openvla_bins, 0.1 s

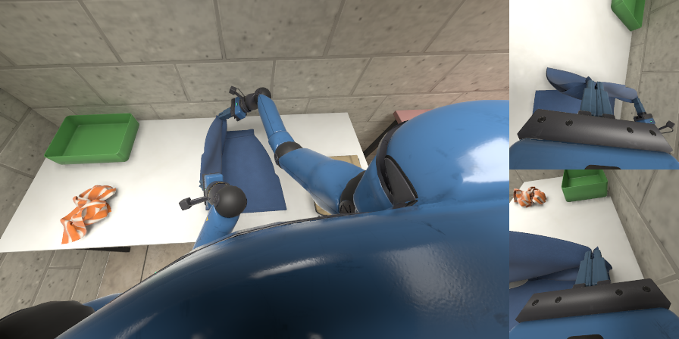R -156 -257 859, -85 22 48, -3 -93 38, 4. L -172 49 610, -52 -12 85, -3 -99 -15, 4. Base. Head -22 63. Camera 814, 0 -45 -89

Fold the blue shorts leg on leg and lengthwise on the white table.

128 128 128 128 128 128 6 128 128 128 129 128 128 7 125 118 128 128 128
